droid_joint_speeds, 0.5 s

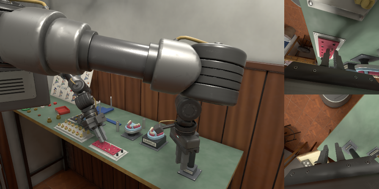R joints 81 36 -103 97 -72 -9 159, 503 -268 138, 0 1 -100, 15 99 1, 23. L joints 36 49 -89 116 -19 -32 52, 356 151 31, 26 -52 -81, 89 45 0, 14. Torso joints 919. Base. Camera 115 -726 587, 43 84 -34, 89 -45 2

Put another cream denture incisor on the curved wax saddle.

[0.00, 0.00, 0.00, 0.00, 0.00, 0.00, 0.00, 0.79, 0.00, 0.00, 0.00, 0.00, 0.00, 0.00, 0.00, 0.94, 0.000, 0.000, 0.000, 0.000]
